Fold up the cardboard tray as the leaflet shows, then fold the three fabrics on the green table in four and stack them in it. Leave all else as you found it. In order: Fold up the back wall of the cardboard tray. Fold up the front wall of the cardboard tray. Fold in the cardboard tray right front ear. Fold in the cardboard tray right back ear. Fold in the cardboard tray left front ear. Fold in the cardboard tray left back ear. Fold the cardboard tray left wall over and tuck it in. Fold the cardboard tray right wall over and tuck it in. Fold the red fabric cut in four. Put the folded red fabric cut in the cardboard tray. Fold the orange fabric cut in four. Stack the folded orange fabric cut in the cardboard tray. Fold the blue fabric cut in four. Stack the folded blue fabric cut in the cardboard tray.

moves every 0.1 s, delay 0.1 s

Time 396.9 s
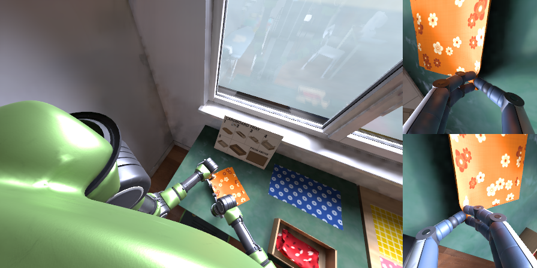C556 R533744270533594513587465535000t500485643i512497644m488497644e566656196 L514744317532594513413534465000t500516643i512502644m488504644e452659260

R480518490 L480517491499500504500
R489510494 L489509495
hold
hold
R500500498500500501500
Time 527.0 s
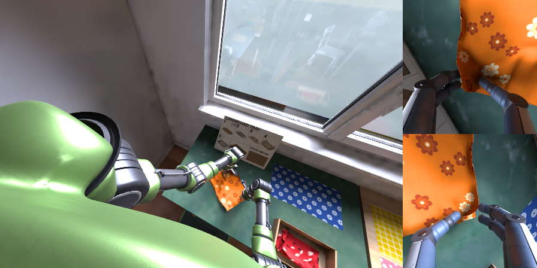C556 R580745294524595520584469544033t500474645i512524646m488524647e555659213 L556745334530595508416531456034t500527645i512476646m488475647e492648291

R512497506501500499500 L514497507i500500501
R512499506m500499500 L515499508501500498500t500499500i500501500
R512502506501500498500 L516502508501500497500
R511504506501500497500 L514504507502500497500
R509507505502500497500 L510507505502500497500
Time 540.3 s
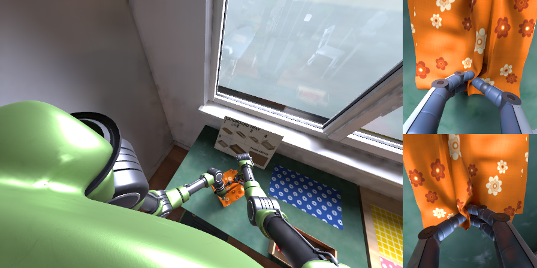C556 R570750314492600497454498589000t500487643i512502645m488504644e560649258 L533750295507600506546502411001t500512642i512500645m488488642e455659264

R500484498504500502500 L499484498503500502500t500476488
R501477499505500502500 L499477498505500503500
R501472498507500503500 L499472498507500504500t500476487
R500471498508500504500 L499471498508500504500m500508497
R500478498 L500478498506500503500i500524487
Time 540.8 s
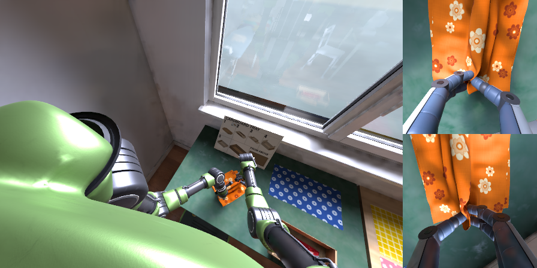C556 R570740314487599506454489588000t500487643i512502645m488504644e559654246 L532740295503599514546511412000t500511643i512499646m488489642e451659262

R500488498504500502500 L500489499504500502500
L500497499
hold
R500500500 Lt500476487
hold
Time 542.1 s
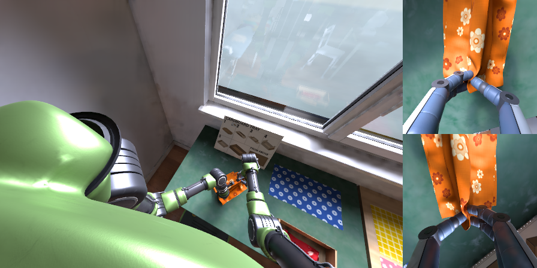C556 R570738314486599509454486588000t500487643i512502645m488504644e559655242 L532738295501599517546515412000t500510643i512498647m488490642e450658261

R501473498510500505500 L500474497510500505500
R500472497511500505500 L500472498511500505500
R501472495511502505500 L499472498511502506500
R501473493511504506500 L497473499511504506500
R501474492512506506500 L496474500512506506500
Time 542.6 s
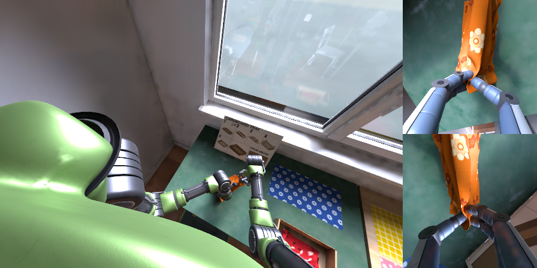C556 R570728314480595522457471585000t500488643i512503645m488504644e559658231 L532728295495595530543529415000t500510643i512498647m488490642e448658262

R500475491512507506500 L496475500512507506500
R497477486511510504500 L492477499511510505500
R495479480509514503500 L489480498509514503500
R492482475508516502500 L485482498507517502500
R490482473507517502500 L484483499507518502500
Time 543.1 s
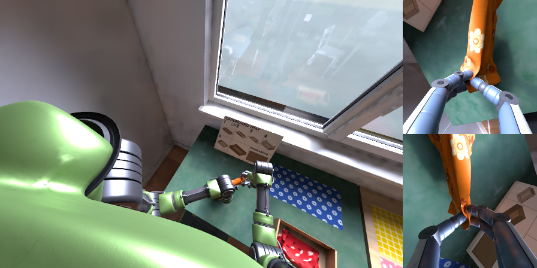C556 R568717307479589541474454585000t500488643i512503645m488504644e556659216 L529717295496589546527546415000t500509643i512498647m488491642e443658262

R490483473507518502500 L484483499507518502500i500525485
R490483473506518502500 L484483499507518502500
R487486471505518501500 L484486497505518501500
R484489468503519501500 L482489496503519501500
R481491466502519500500 L482491495502519500500
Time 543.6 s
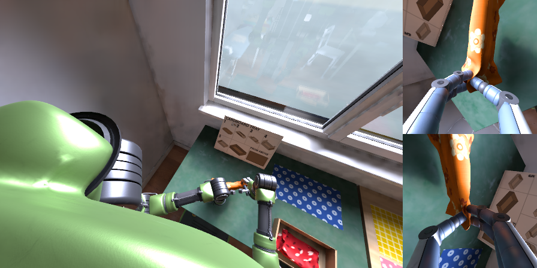C556 R564711296490585552497447585000t500488643i512502645m488504644e553657197 L523711295508585553503553415000t500509643i512498647m488491642e434656260

R480492466502520500500 L482491495502520500500
R480492466502520500500 L482492495501520500500
R480492466501520500500 L483492495501519501500
R481494468500518501500 L485494495500518501500
R482496471499516501500 L488496495500516501500
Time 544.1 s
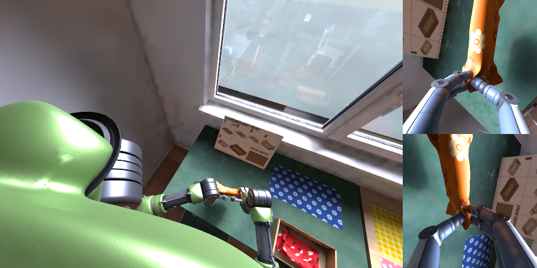C556 R557707284505584555519446582000t500488643i512502645m488504644e556652181 L517708293521584550481554418000t500509643i512497647m488491642e424652257

R483498474499515501500 L490498495499515501500
R483498474498514501500 L491498495499514501500
R483498474498514501500 L490498494498514501500
R484498476498513501500 L491498494498513501500
R489498482499509501500 L493498496499510501500
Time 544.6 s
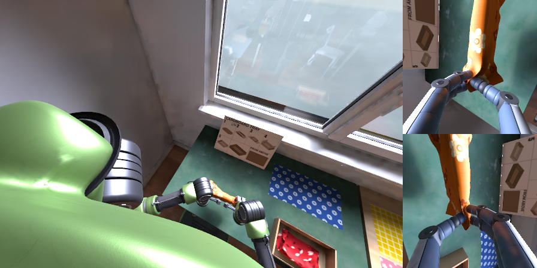C556 R550706273515585551537448577000t500488643i512502645m488504644e566648173 L512707291530585543463552423000t500509643i512497647m488491642e419650254

R495499491499505501500 L497499498
L499500500500502500500
hold
R500500500
hold
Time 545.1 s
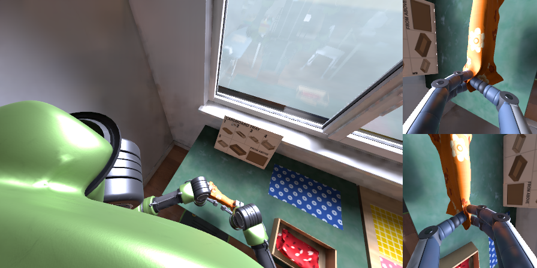C556 R548706269518586549542449575000t500488643i512502645m488504644e569647173 L511706290533585540458552425000t500509643i512497647m488491642e419649253

hold
hold
hold
hold
B499496500
B497490500
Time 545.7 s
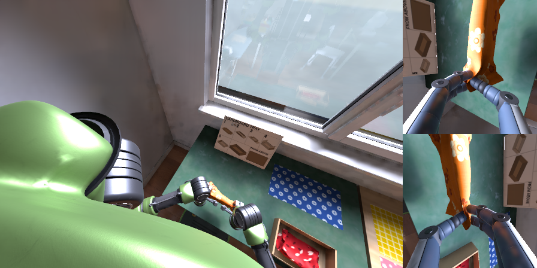C556 R548706269518586549542449575000t500488643i512502645m488504644e569647172 L512706290533585540458552425000t500509643i512497647m488491642e419649253

B494481500
B491473500
B489465500
B486458500
L501499498 B484451501
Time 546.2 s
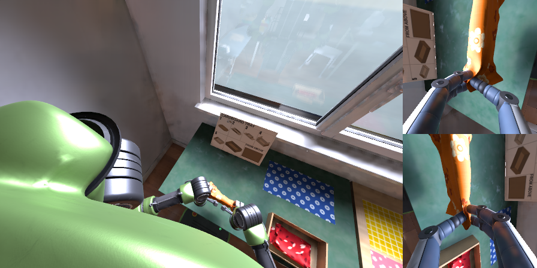C556 R548706269518586548542449575000t500488643i512502645m488504644e569647172 L512706290533585540458552425000t500509643i512497647m488491642e420649253

B482446501
B481441500
B480437500
B479433500
B478431501
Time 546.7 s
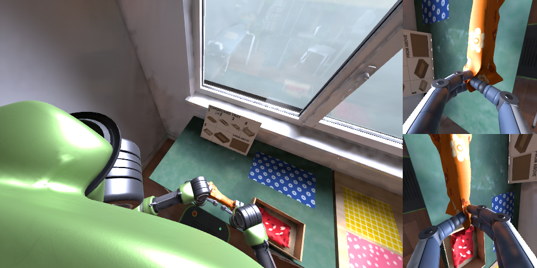C556 R548706269518586548542449575000t500488643i512502645m488504644e566647175 L512706290533585540458552425000t500509643i512497647m488491642e416649255

B477430501
B477430501
B477430500
B478431500
B479434500
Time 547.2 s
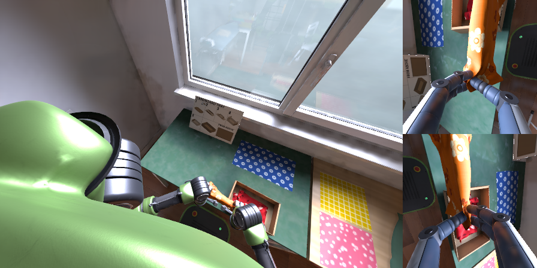C556 R548706270518586549542449575000t500488643i512502645m488504644e566647176 L511706290533585541458552425000t500509643i512497647m488491642e416649256

B480438500
B482443500
B484448501
B485455501
B487461500
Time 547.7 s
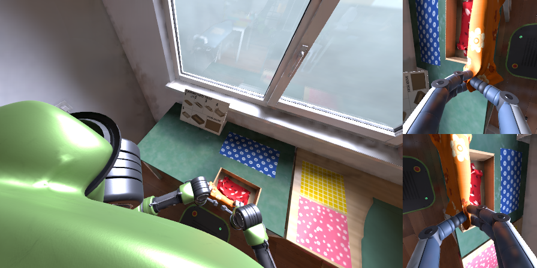C556 R547706270518586549542449575000t500488643i512502645m488504644e566647175 L511706290533585541458552425000t500509643i512497647m488491642e416649255

B490468500
B493476500
B495485500
B497493500
hold
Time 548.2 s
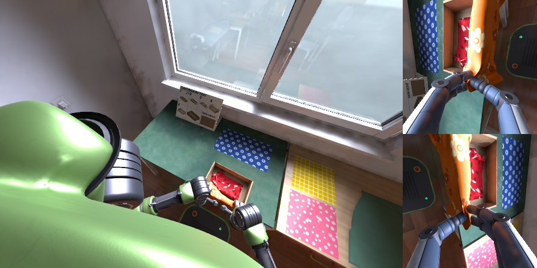C556 R547706270518586549542449575000t500488643i512502645m488504644e568647174 L511706290533585541458552426000t500509643i512497647m488491642e417649254

hold
hold
hold
hold
R501500499
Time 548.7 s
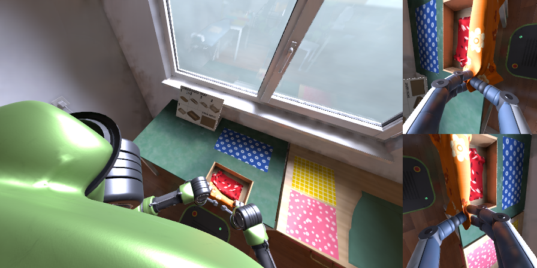C556 R548706269518586549542449575000t500488643i512502645m488504644e569647173 L511706290533585540458552425000t500509643i512497647m488491642e419649253

hold
hold
R496503494499500501500 L496504494499500501500
R493507487498500502500 L493507488498500502500
R491511481497500502500 L490510483497500503500
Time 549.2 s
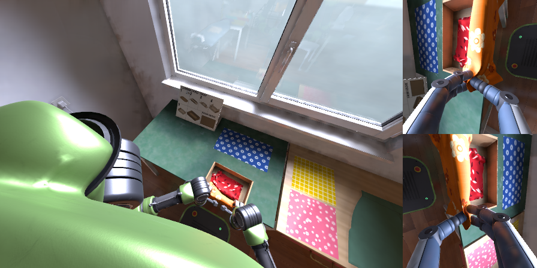C556 R547707268517586548543450575000t500488643i512502645m488504644e570647172 L511707288532586540458551425000t500509643i512497647m488491642e418649253

R491512481496501502500 L490511482496500503500
R492516485495500503500 L492516486494500503500
R495520490494500504500 L495520492493501503500
R497523495493500505500 L497523496492500504500
R499524498492500505500 L498524499493500504500
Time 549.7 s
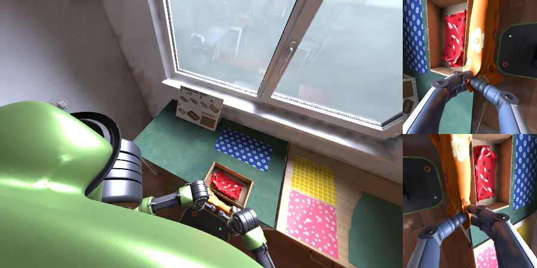C556 R544714262513590542545457578000t500488643i512502645m488504644e571646172 L508714283528590533455543421000t500509643i512497647m488491642e418649254

R503520504493500503500 L501520504494500504500
R506516510495500502500 L505516510495500503500
R509513515497500502500 L509513515
R510511517497500502500 L510512518497500502500
R512509519 L511509520
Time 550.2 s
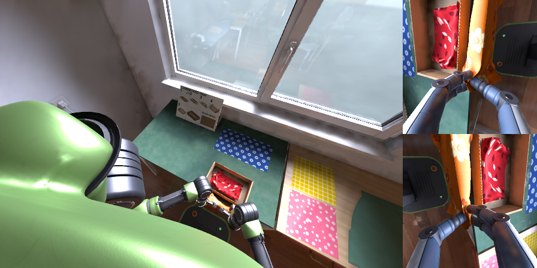C556 R546722267509593534547465581000t500488643i512502645m488504644e563650177 L510722287524594526454535418000t500509643i512498647m488491642e426652252

R513506522498500501500 L512506522498500501500
R514504523 L513504523498500501500
R514504524498500501500 L513504524
R514503524 L513504524499500501500
R513504524498500501500 L513504524499500501500
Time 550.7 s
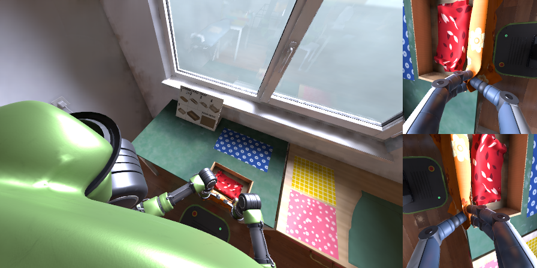C556 R552724276508594532547468582000t500488643i512502645m488504644e557654186 L515724297523594523453532418000t500509643i512498647m488491642e437656253

R513505522498500501500 L512505522498500502500
R512507520497500501500 L512507521497500502500
R512508519496500501500 L511508520497500502500
R511509519496500501500 L511508520497500502500
R511509519497500502500 L510508519497500502500
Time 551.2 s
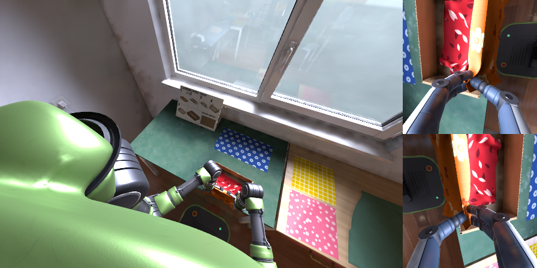C556 R557727285506596528548473584000t500488643i512502645m488504644e555657198 L520727306521596519452527416000t500509643i512498647m488491642e447658258

R511509519497500502500 L510509520497500502500
R512510520496500502500 L511511520496500503500
R512512521495500502500 L512513522496500503500
R513514522495500503500 L513515522495500503500
R512515521495500503500 L512514522496500503500
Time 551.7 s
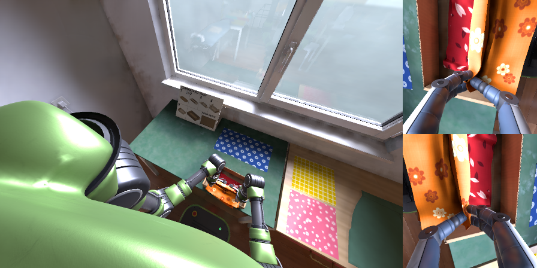C556 R562733294502598522549480585000t500488643i512502645m488504644e556659211 L525733314517598513452520415000t500509643i512498647m488491642e458659266

R509510515 L508510515497500502500
hold
L500501501
hold
hold
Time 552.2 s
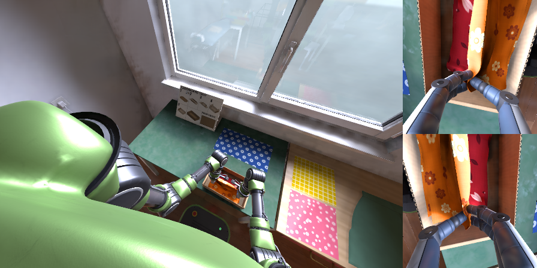C556 R563735296501598519549483586000t500488643i512502645m488504644e556659217 L527735317516598511451517414000t500509643i512498647m488491642e463659270

R500500499
hold
hold
hold
hold
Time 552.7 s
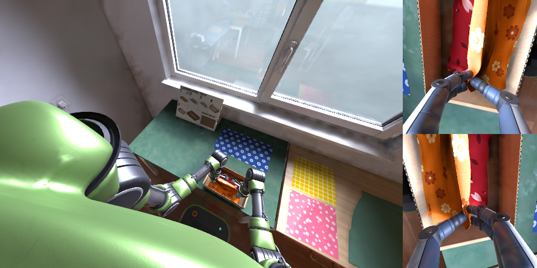C556 R563735296501598519549483585000t500488643i512502645m488504644e556659217 L527735317516598511451517414000t500509643i512498647m488491642e463659270

R503507506 L503506506
R507515512 L507512512
R510520517501500500500 L509515517
R509520515502500499500 L509515516502500499500
R507517511 L506512512
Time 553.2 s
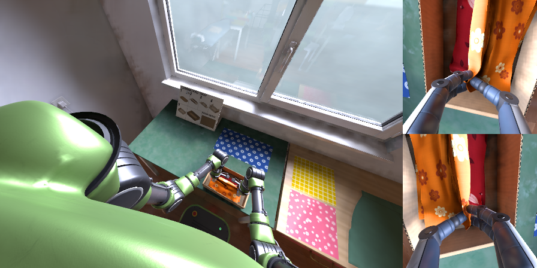C556 R566741301501598520549482585000t500488643i512502645m488504644e558659224 L530739322516598511451518414000t500509643i512498647m488491642e468658275

R504513506502500498500 L503510507503500498500
R502507502 L501506503
hold
R500500500501500500500
hold
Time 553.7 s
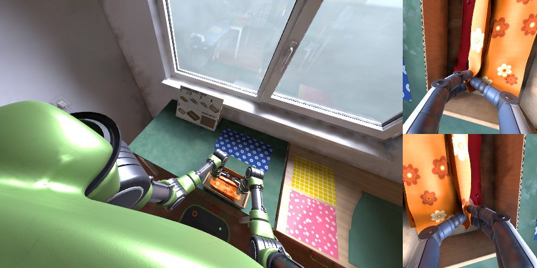C556 R567744303503598522549480585000t500488643i512502645m488504644e558658226 L531742324518597514452521415000t500509643i512498647m488491642e469658276

hold
hold
hold
R500499499501500499500t500520490i500484491m500487493 L499499499501501499500t500480489i500521488m500505498
R500498499502500499500t500508496i500498497m500500498 L500498500502501499500t500493496i500505495m500498501
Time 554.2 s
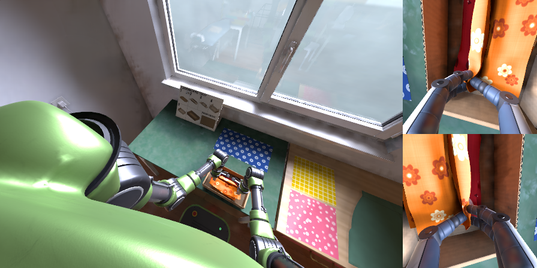C556 R567744303502597522549479585000t500488643i512502645m488504644e558658225 L531742324518597514452521415000t500509643i512497647m488491642e469658276

R501498500502500498500t500493502i500515501m500514502 L500498500503500499500t500510502i500486499m500489504
R501497501503500498500t500487503i500521502m500520503 L501497501503500499500t500516503i500479500m500486504
R501497502t500484504i500522502m500521503 L501496502503500498500t500519503i500478500m500486503
R501496503503500499500t500490502i500513501m500511501 L502495504t500511502i500486501m500492502
R502494505503500499500t500497500i500505500 L502495505502500498500t500504500i500495500m500497500
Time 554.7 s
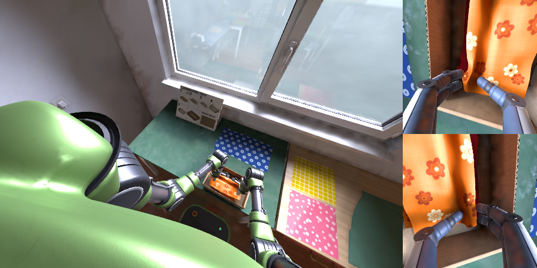C556 R568743304505597526548475584032t500475646i512524647m488524647e558659224 L531741325520596517452525416032t500525645i512476646m488476647e467658274

R503494505503500498500 L503494505503500499500
R504493506503500498500 L504493505503500499500t500499500
R503494505 L504493505503500499500
R503492505503500499500 L503493505503500498500
R502490505503500498500 L502491504503500498500
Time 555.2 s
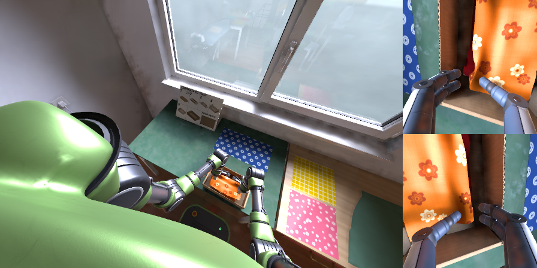C556 R569740307507595530548471583032t500475645i512524647m488524646e558659223 L533738328522595521453530417032t500525645i512476646m488476646e467658274

R502483503503500498500 L501483502503500498500
R500474501503500498500 L500473501503500498500
R499463499504500498500 L500462499504500498500
R499457498505500497500 L499457499505500497500
R499466498505500497500 L499467498
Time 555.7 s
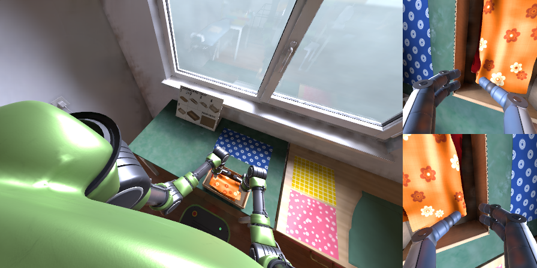C556 R570729307509593534547465581032t500475645i512524647m488524646e557659218 L533727328525593526453535419032t500525645i512476646m488476646e464658271

L499482499503500498500
hold
hold
R500500500
hold
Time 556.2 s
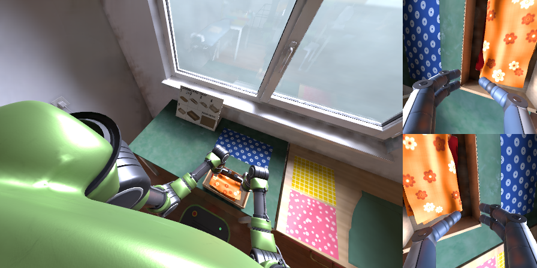C556 R570725307511592537546462580032t500475645i512524647m488524646e556659216 L533723328526592528454538420032t500525645i512476646m488476646e462659270

hold
hold
R499499499
L499499500
hold
hold
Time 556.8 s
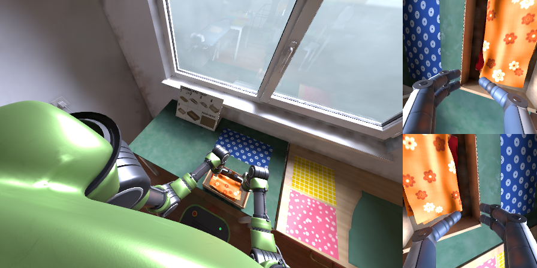C556 R570725307511592537546462580032t500475645i512524647m488524646e556659216 L533723329526592528454538420032t500525645i512476646m488476646e462659270

hold
L500499499
hold
B502500500
B508501500
B518502500
B528503500
